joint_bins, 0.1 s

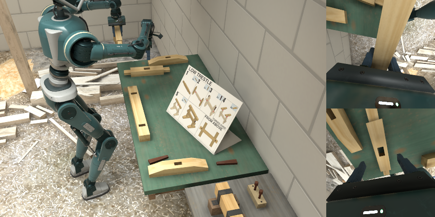R joints 73 1 -73 59 68 -95 -102, 537 16 144, -1 0 -100, -40 -92 1, 90. L joints 76 51 -70 111 85 -102 127, 429 224 228, 0 0 -100, -94 35 1, 36. Torso joints 404. Base. Camera -385 -1714 1220, 41 68 -61, 86 -52 0

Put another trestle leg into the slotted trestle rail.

128 128 128 128 128 128 128 208 128 128 128 128 128 128 128 0 128 128 128 128
